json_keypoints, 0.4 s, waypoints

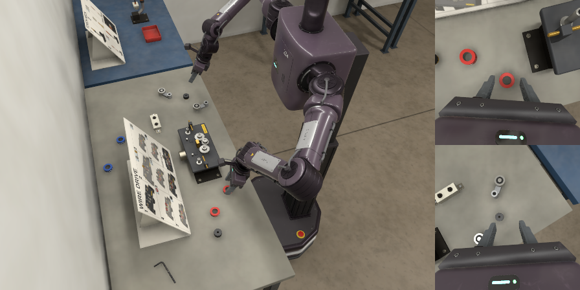R 408 -416 121, 41 -15 -90, -35 -94 0, 50. L 361 190 42, 35 -7 -93, -21 -98 0, 55. Base. Camera 551 924 1224, -12 -62 -77, -98 20 0
{"right": {"points": [358.7, -397.3, 228.7, 420.0, -382.9, 120.6, 395.7, -448.7, 120.9]}, "left": {"points": [318.4, 198.9, 153.9, 352.4, 153.1, 41.8, 368.6, 226.7, 42.0]}, "base": [0.0, 0.0, 0.000]}

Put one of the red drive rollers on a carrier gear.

{"right": {"points": [358.8, -397.4, 228.8, 419.9, -382.9, 120.7, 395.6, -448.8, 120.9]}, "left": {"points": [319.7, 200.7, 131.4, 357.6, 173.7, 19.4, 365.2, 208.2, 19.2]}}
